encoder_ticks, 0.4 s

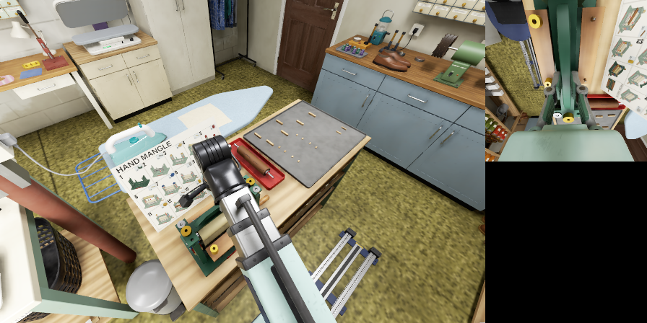R joints -80 108 37 37 0 -109 -102, 142 499 223, 0 0 -100, -2 100 0, 16. Torso joints 642. Base. Head 50 50. Camera 5 230 778, 41 49 -77, 77 -64 0
1142,3282,37,37,2047,813,893,16,642,0,0,2048,2618,2618

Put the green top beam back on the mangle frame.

1142,3271,36,36,2047,824,893,0,643,0,0,2048,2618,2617
